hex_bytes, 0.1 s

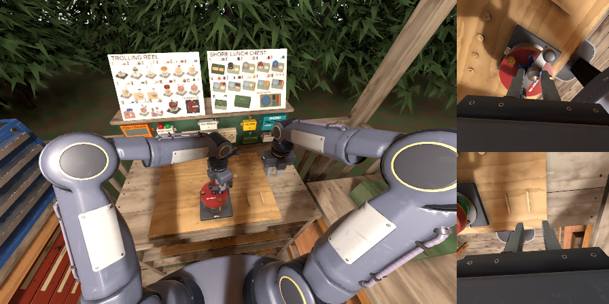R 185 510 390, 0 100 0, 99 0 13, 31. L -34 549 361, 0 100 -1, 55 -1 -84, 28. Base. Camera 724, 0 70 71, 100 0 0

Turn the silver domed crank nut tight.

800800800800800800B8B7FE8017F97ED7F7549BF1800800800
